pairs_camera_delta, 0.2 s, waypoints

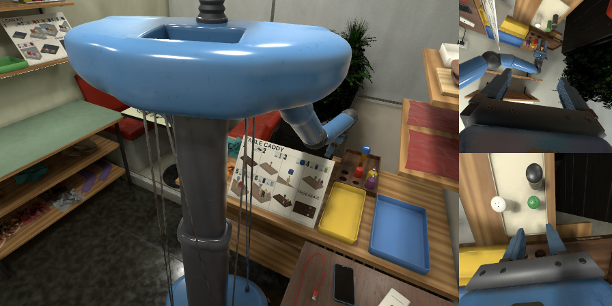R 522 -3 1430, -21 76 62, 41 -50 76, 42. L 107 -285 1275, 82 54 17, 19 -55 81, 94. Base. Camera 915, 2 -83 -56

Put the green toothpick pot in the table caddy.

R: position x=-22 y=-9 z=+9 rotation rx=+0.1 ry=-6.6 rz=-4.5 | L: position x=+0 y=+0 z=+0 | base forward=+0 left=+0 turn_left=+0.0
